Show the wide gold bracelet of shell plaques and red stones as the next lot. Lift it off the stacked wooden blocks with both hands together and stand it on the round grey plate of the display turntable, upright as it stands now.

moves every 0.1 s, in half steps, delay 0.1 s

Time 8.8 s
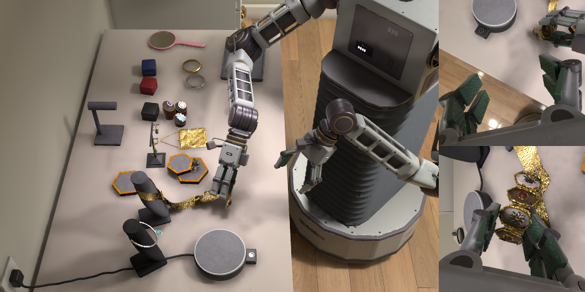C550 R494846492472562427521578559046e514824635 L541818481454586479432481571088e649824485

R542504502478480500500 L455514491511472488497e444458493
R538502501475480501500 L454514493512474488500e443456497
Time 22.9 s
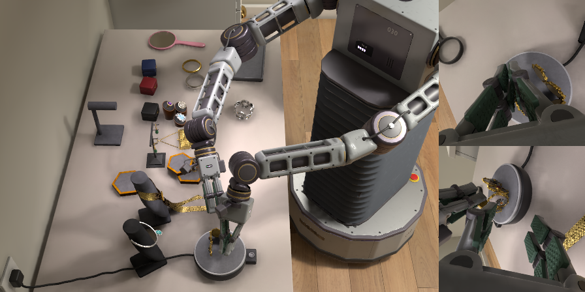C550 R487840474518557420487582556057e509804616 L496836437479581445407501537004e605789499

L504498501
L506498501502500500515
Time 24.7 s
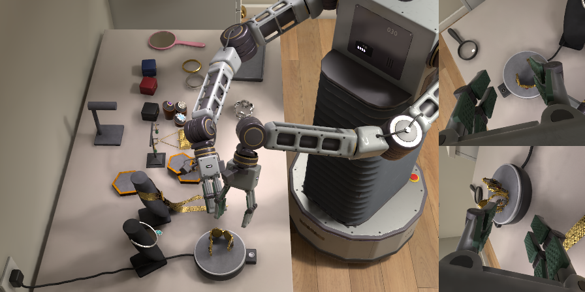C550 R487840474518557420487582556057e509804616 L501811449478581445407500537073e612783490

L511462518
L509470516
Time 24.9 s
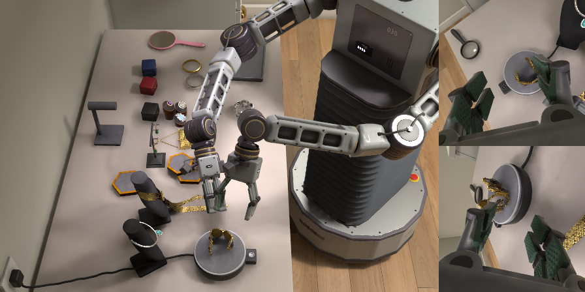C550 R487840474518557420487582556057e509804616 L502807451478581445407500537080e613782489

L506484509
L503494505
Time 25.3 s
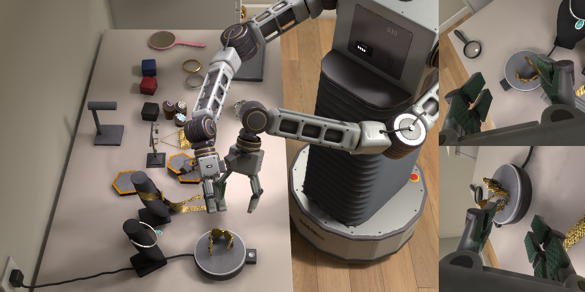C550 R487840474518557420487582556057e509804616 L502804453479581446407500537081e613781489

R501508504 L504496501
R501522506
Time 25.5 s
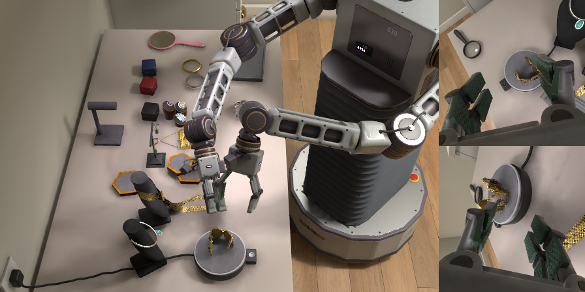C550 R487840474518557420487582556057e509804616 L502804453479581446407500537081e613781489

R500532508
R500532508
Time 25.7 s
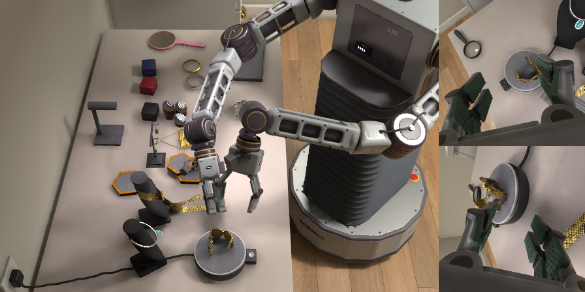C550 R487843474518557420487582556057e510806616 L502804453479581446407500537081e613781489

R500526510
R500518512
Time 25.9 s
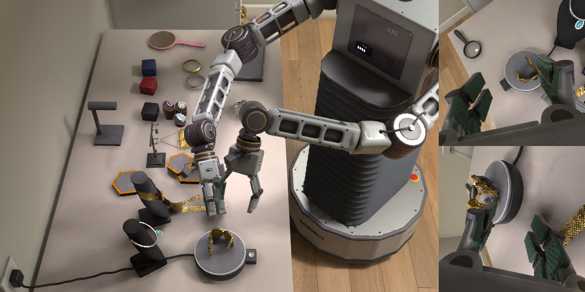C550 R487847475518557420487582556057e510807617 L502804453479581446407500537081e613781489

R499510516
R498504520
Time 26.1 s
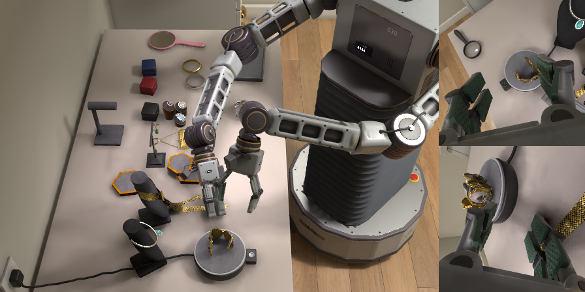C550 R486849476518557420487582556056e510808618 L502804453479581446407500537081e613781489

R497502526
R496500532
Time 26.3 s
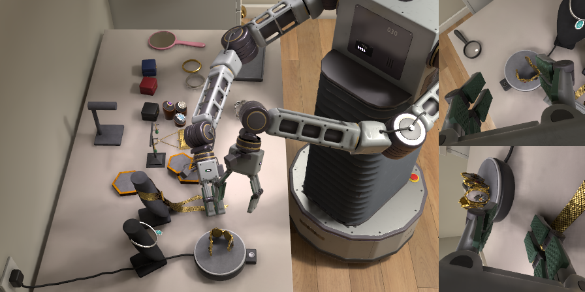C550 R486849478518557420487582556056e509808620 L502804453479581446407500537081e613781489

R496500534
R496500530
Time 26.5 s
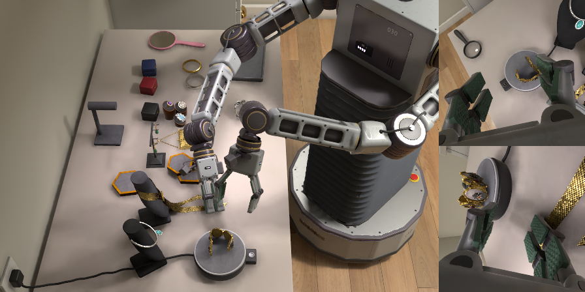C550 R485849482518557420487582556056e508809624 L502804453479581446407500537081e613781489

R497500524
R499496516
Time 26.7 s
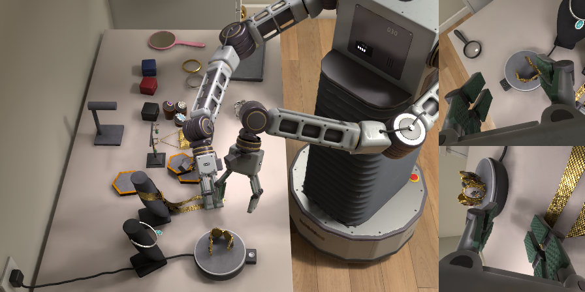C550 R485849484518557420487582555056e508809626 L502804453479581446407500537081e613781489

R500486510
R503472507
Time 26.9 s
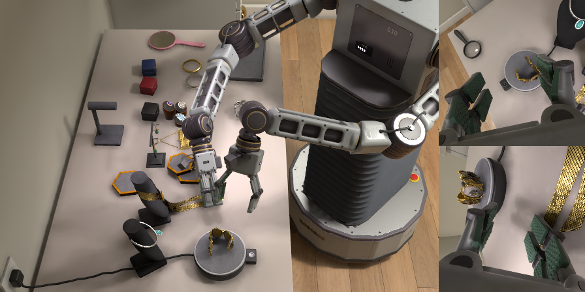C550 R484849486518557420487582556056e507809627 L502804453479581446407500537081e613781489

R502452509
R501438516
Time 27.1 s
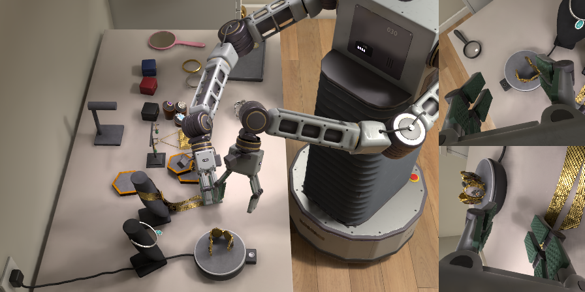C550 R484846486518557420487582556057e506807629 L502804453479581446407500537081e613781489

R497426528
R495422536
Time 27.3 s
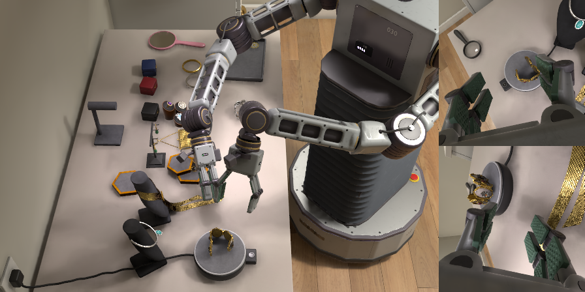C550 R484839489518557420487582556057e505804632 L502804453479581446407500537081e613781489

R494426540
R494438540
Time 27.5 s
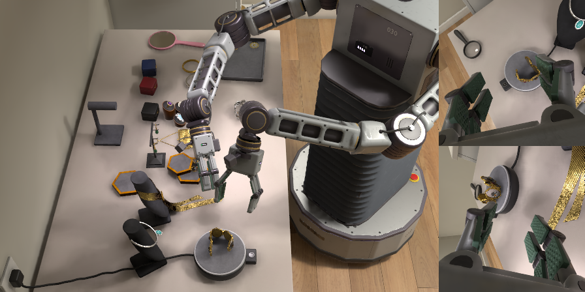C550 R483831493518557420487582556057e503801636 L502804453479581446407500537081e613781489

R496454532
R498470522
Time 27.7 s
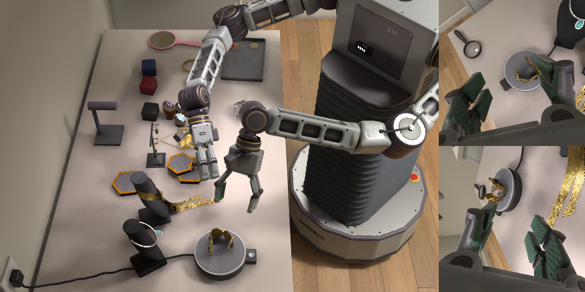C550 R482825497518557420487582556057e502799640 L502804453479581446407500537081e613781489

R502484513
hold
